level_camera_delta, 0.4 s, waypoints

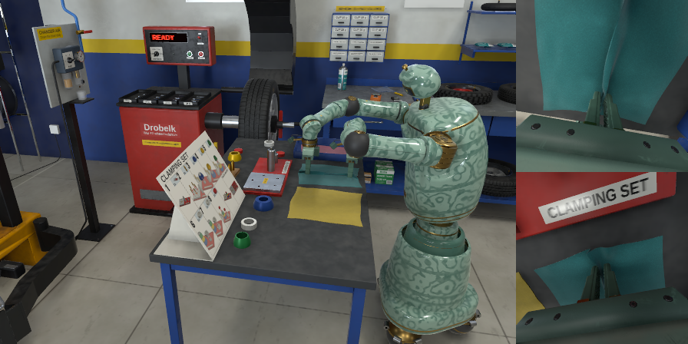R 217 709 1568, -1 100 -1, 22 1 98, 9. L 398 710 1530, -1 100 0, 22 0 98, 8. Base. Camera 723, 0 41 91, 100 1 0

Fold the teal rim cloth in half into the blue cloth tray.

R500504499499500499495 L500503498500500500497 B500500500
